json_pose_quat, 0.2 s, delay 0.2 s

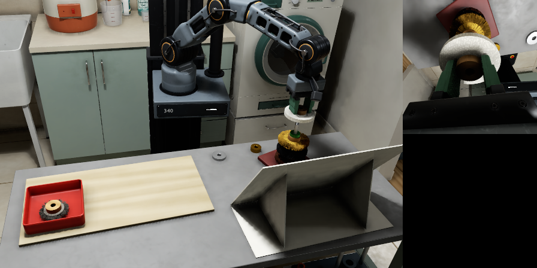R 516 335 223, 0 0 -100, 11 -99 0, 36. Camera 1489 -114 814, -82 12 -57, 12 99 4
{"arm": {"position": [0.516, 0.335, 0.223], "rotation": [0.001, 0.998, 0.056, 0.000], "gripper": 0.036}}

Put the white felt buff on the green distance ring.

{"arm": {"position": [0.516, 0.335, 0.165], "gripper": 0.026}}
